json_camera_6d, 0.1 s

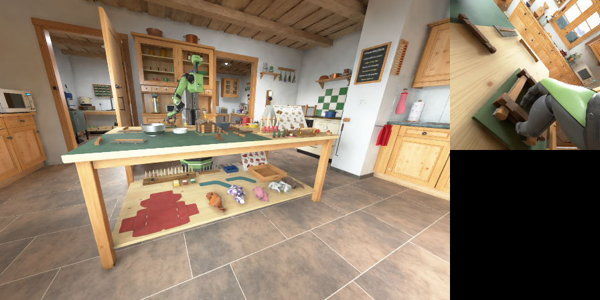R -594 -306 1671, -13 87 47, -91 9 -41, 32, tips 15 23 124, 24 70 125, 6 70 126, -10 41 64. Base. Camera 988, 2 -96 -27
{"arm": {"position": [-0.594, -0.306, 1.671], "rotation": [0.401, 0.484, -0.778, -0.907, 0.089, -0.412], "gripper": 0.032, "thumb": [0.015, 0.023, 0.124], "index": [0.024, 0.070, 0.125], "middle": [0.006, 0.070, 0.126], "ring": [-0.010, 0.041, 0.064]}, "base": [0.000, 0.000, 0.000]}

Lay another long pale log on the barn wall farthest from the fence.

{"arm": {"position": [-0.594, -0.318, 1.667], "rotation": [0.396, 0.490, -0.777, -0.906, 0.073, -0.416], "gripper": 0.032, "thumb": [0.015, 0.023, 0.124], "index": [0.024, 0.070, 0.125], "middle": [0.006, 0.070, 0.126], "ring": [-0.010, 0.040, 0.065]}, "base": [0.000, 0.000, 0.000]}
